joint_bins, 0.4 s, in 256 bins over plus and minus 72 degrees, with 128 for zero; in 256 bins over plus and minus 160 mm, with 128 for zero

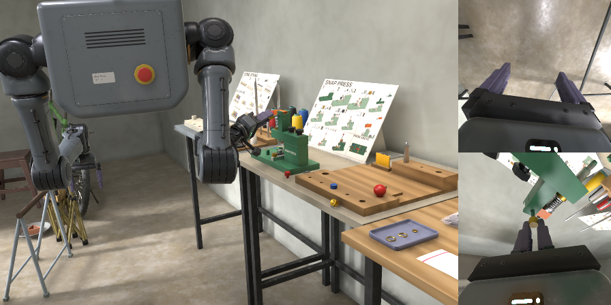R joints -33 -6 -2 126 57 18 -53, 302 -460 991, 47 -85 25, 68 17 -71, 16. L joints 7 0 -4 95 3 -102 2, 469 220 759, 0 0 -100, 0 100 0, 94. Torso joints 417. Base. Camera -1126 -71 1268, 95 -16 -26, -19 -98 -7

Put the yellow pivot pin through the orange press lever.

129 129 131 127 127 126 129 1 128 128 128 128 128 128 128 255 128 128 128 128
